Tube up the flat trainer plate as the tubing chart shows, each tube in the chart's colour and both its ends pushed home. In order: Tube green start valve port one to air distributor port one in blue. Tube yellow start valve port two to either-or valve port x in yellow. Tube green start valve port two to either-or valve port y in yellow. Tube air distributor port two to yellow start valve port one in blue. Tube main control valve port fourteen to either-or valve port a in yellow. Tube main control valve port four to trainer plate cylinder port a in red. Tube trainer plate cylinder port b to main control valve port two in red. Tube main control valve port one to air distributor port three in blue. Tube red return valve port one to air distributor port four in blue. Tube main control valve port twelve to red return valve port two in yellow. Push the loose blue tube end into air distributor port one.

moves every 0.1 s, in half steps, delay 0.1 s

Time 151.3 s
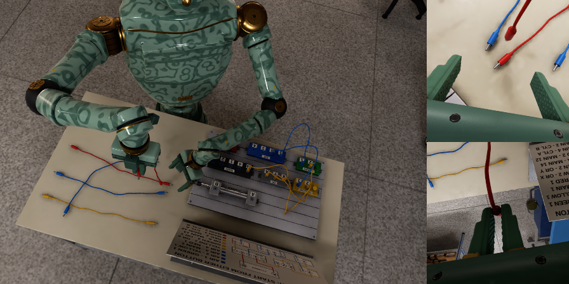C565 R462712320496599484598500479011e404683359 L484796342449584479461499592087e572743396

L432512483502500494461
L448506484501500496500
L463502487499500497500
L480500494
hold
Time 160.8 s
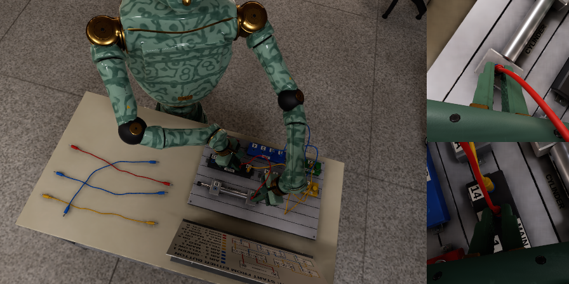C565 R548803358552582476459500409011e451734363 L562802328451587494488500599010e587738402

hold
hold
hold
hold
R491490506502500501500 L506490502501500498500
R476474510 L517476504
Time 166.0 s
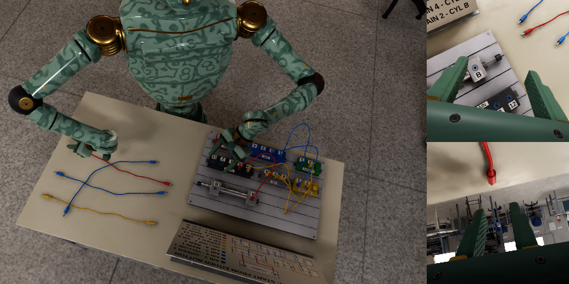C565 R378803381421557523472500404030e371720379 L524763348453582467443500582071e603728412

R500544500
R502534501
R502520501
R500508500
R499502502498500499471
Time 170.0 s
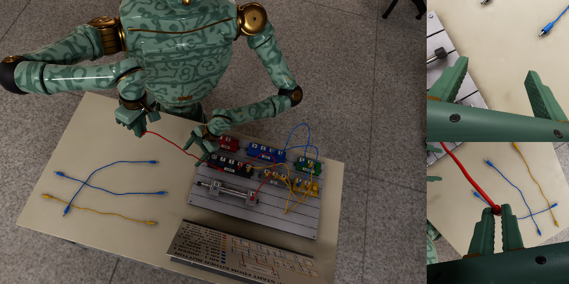C565 R461714350503598478445484418011e388674369 L501792364453582467443501582071e591748414

hold
hold
hold
hold
hold
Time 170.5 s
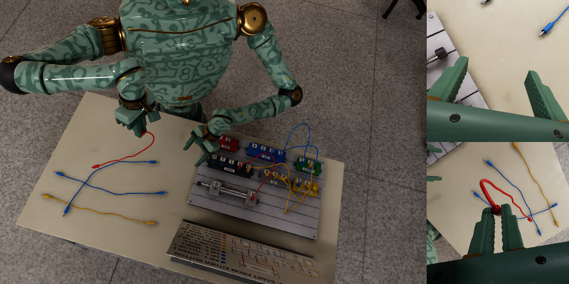C565 R461714350503598478445484418011e388674369 L501792364453582467443501582071e591748414

hold
hold
hold
hold
hold
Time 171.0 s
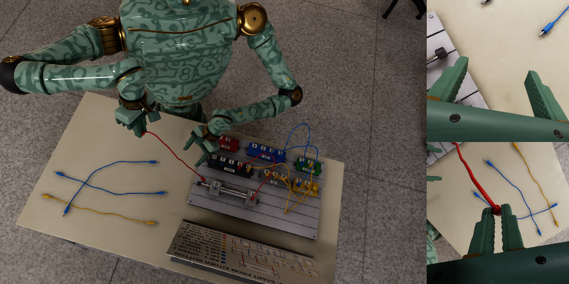C565 R461714350503598478445484418011e388674369 L501792364453582467443501582071e591748414

hold
hold
hold
hold
L479506488500498500533
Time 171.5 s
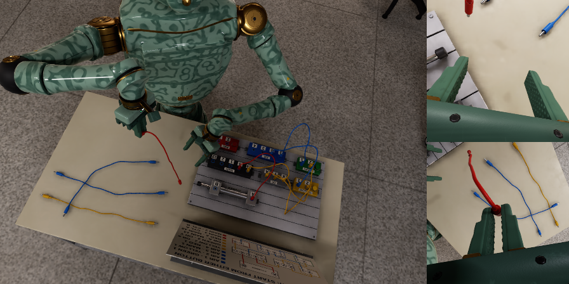C565 R461714350503598478445484418011e388674369 L501792364453582467443501582071e591748414

L459512475
L443518463
L433520456
L433518456500500500500
L441516462
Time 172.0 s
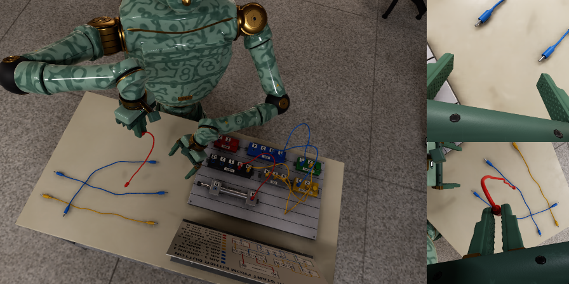C565 R461714350503598478445484418011e388674369 L485797353454582467442500581104e575752405

L454514471
L468510480
L484504491
L496500499
hold
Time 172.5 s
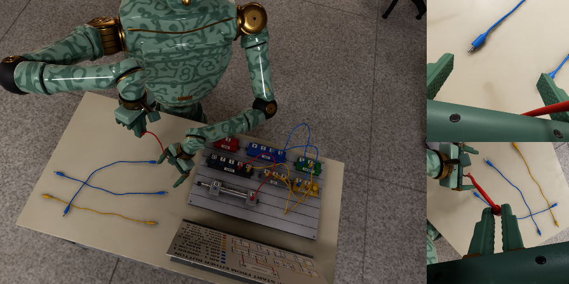C565 R461714350503598478445484418011e388674369 L478799348454582467442500581104e566752401

hold
hold
hold
hold
hold
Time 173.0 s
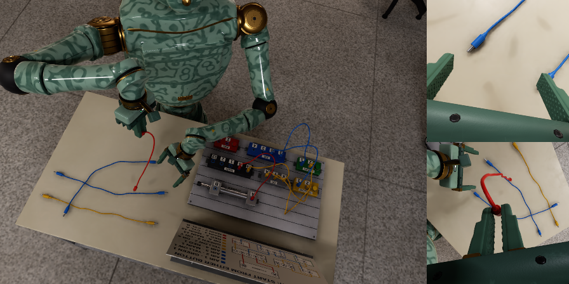C565 R461714350503598478445484418011e388674369 L478799349454582466442500581104e566752401

hold
hold
hold
hold
hold
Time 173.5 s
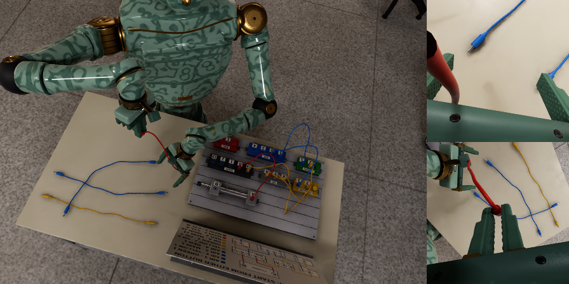C565 R461714350503598478445484418010e388674369 L478799349454582466442500581104e566752401

hold
hold
hold
hold
hold
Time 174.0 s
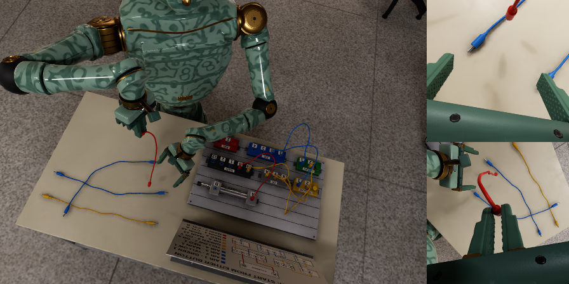C565 R461714350503598478445484418010e388674369 L478799349454582466442500581104e566752401

hold
hold
hold
hold
hold
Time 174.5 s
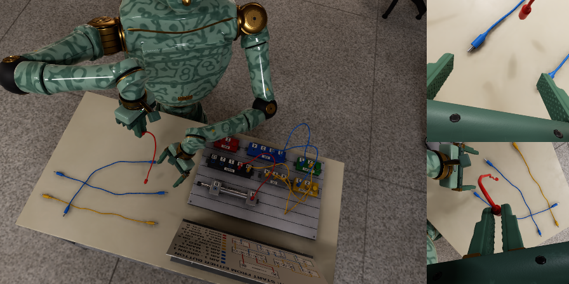C565 R461714350503598478445484418010e388674369 L478799349454582466442500581104e566752401

hold
hold
hold
hold
hold
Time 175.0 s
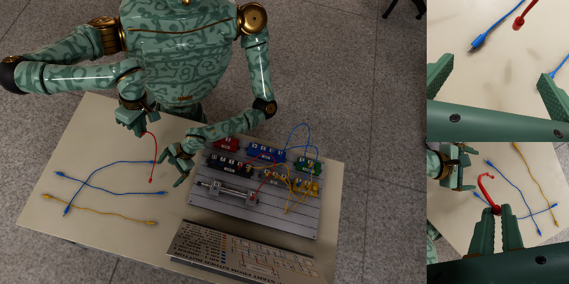C565 R461714350503598478445484418010e388674369 L478799349454582466442500581104e566752401

hold
hold
hold
hold
L488500492503500499500
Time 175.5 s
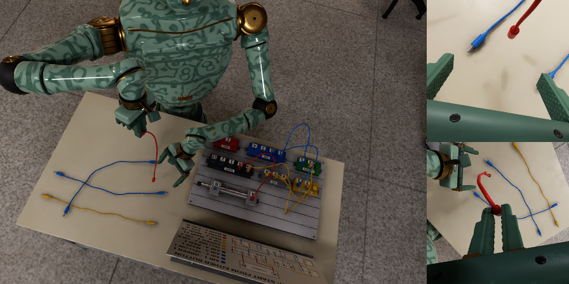C565 R461714350503598478445484418010e388674369 L478799349454582466442500581104e566752401

L476500481504500498500
L465500474505502493500
L459500472504502491460
L466498479505500493460
L477498487502500497460
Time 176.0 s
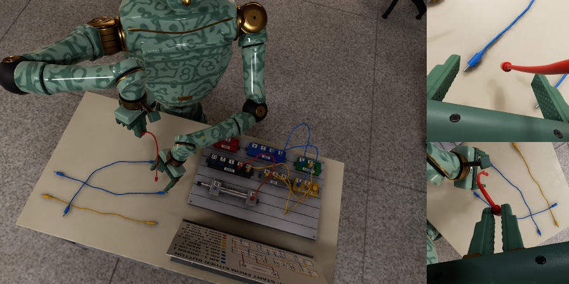C565 R461714350503598478445484418010e388674369 L470800342457585470443499582075e556749396

L490498493501500498484
hold
hold
hold
hold
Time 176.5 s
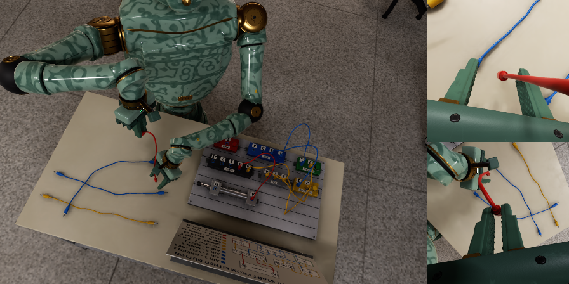C565 R461714350503598478445484418010e388674369 L468800341458586471443499582048e552748395

hold
hold
hold
L498500506500500500483
L496502509500500500460
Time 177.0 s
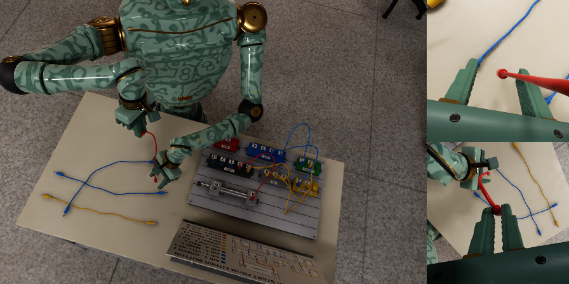C565 R461714350503598478445484418010e388674369 L468800341458586471443499582048e552748395

L497502508500500500460
L498500503500500500485
hold
R500500500 L499494502
R502508501499498497500 L501474503
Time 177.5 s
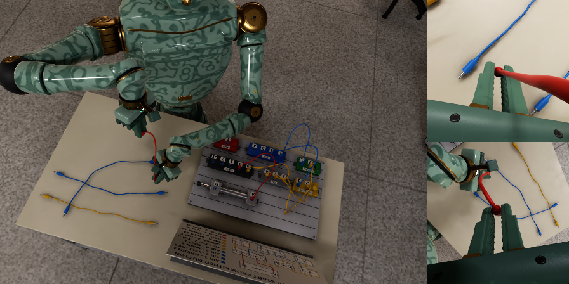C565 R461714350503598478445484418010e388674369 L467800342458586471442499582010e551749395

R506518499497496493500 L506450502
R517530497497488491500 L518426505500504500500
R531542494497476486500 L531408511500508500500
R548552489499468484500 L550406515501510498500
R563558485500466483500 L566414521501512498500
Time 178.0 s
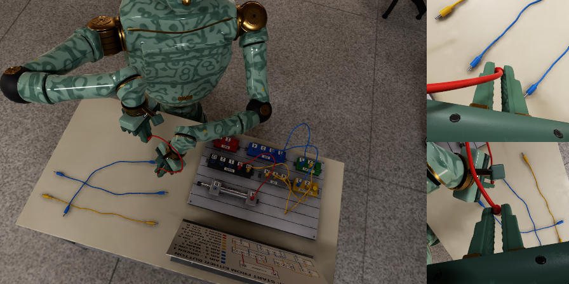C565 R467724349516596479458487410010e388685366 L474779345457586473446500584010e562740391

R577562483501466481500 L580430525501512498500
R587566482501466481500 L588444527501512498500
R591568480501466484500 L591462526501512498500
R590568479501468484500 L592478529501510498500
R588570481502470482500 L590492528501510498500
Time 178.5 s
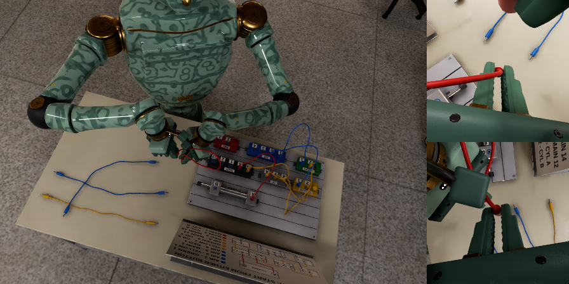C565 R488741344534593488484493401010e397701359 L495766352455586477454500589010e580733395

R586574481504470483500 L586502527500510500500
R581576480505470486500 L582516525500510500500
R578580481505470486500 L580528525501510498500
R573584482505472486500 L572540522501508498500
R563588485505474486500 L564552520501508498500
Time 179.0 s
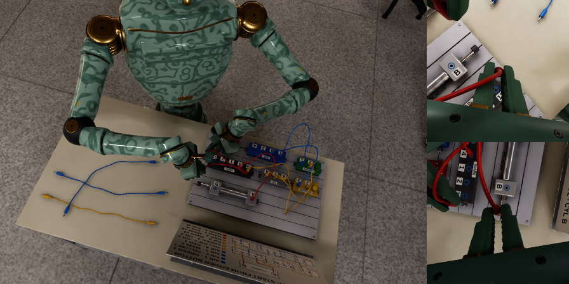C565 R511763339547588506513499401010e415721356 L518770359454587481463501593010e599732410

R554594488503484485500 L555566516
R546598490502496487500 L544574513
R532592493501500488500 L532574510
R518578495500502490500 L520568506
R508558498500502493500 L508554503
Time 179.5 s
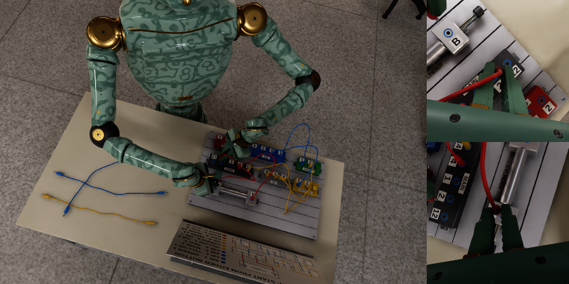C565 R523789336555582514524501403010e428739362 L530789363454587483466500594010e606739424

R503538499 L502536501
R502518501 L500516500
L499504502
R500500500
hold
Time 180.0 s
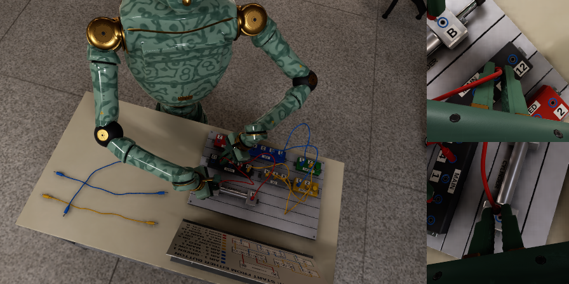C565 R524796336557581514523500403010e430744365 L531796363454587483466500594010e604742426

hold
hold
hold
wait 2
R497500501 L502500501
R493504503 L507500505
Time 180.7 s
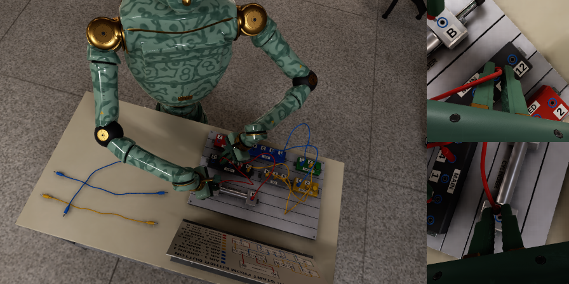C565 R524796336557581514523500403010e430744365 L531796363454587483466500594010e604742426

R492506504502500501500 L508502506499500497500
R495508504 L505504503
R499510502 L503508502
R502510501 L501510503
R501510503 L500510500
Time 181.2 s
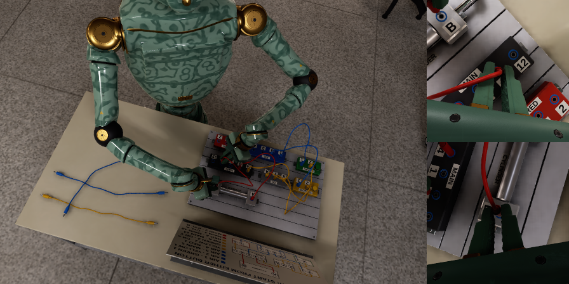C565 R523798336557581514523501403010e430745365 L532797364455588483466501594010e605742427

R499510502 L500510500
R500510500 L499510502
R500510500 L499510502
R499510502 L500512500
R500514500 L498514499
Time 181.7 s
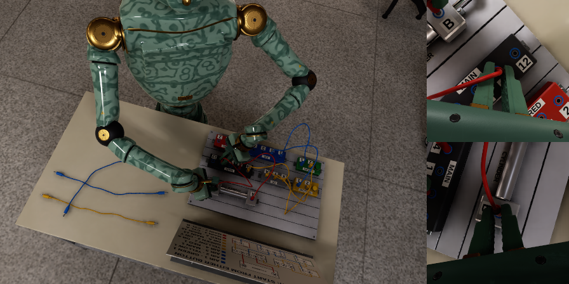C565 R523801336557581514523501403010e430746366 L532800364455587483466501594010e604744427

R500516500 L498514499
R500514500 L498512499
R500516500 L498516499
R500520500 L498518499
R500522500 L498520499
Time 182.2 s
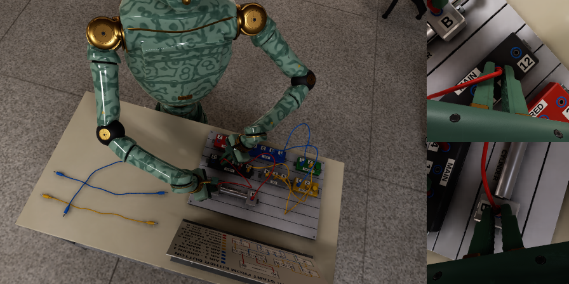C565 R523803336558580514523501403010e431747367 L532802364455587482466501594010e604745428

R500522500 L498518499
R501500498500500500500 L501500498
R500500500
hold
hold
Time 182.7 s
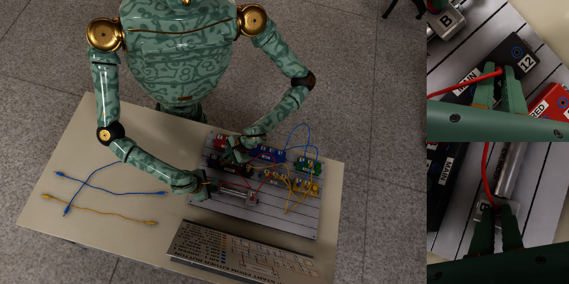C565 R523803336558580515523501403010e431748367 L532803364455587483466500594010e604745427

hold
hold
R500506500501502503500 L500506500
R500510500 L500510500
L500512500
hold
